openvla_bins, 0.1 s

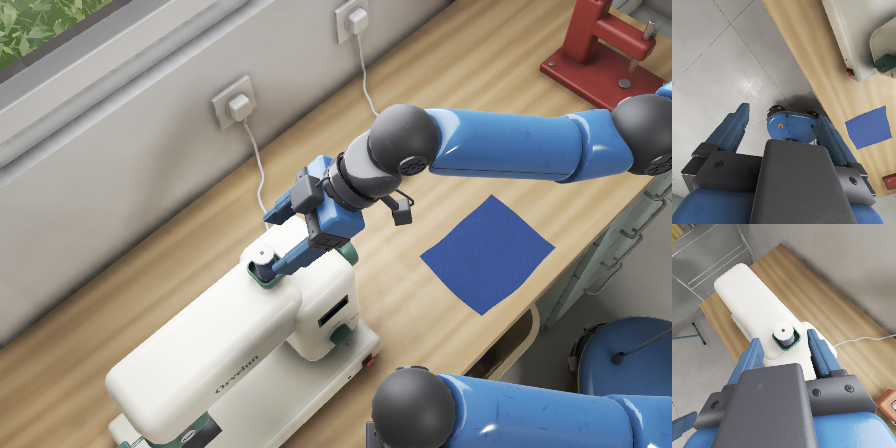R -69 21 832, -64 50 59, -21 -84 50, 64. L 85 278 780, 7 49 87, 3 -87 49, 94. Camera 1090, -7 -49 -87

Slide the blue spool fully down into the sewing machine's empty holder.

137 120 118 128 128 128 255 128 128 128 128 128 128 255
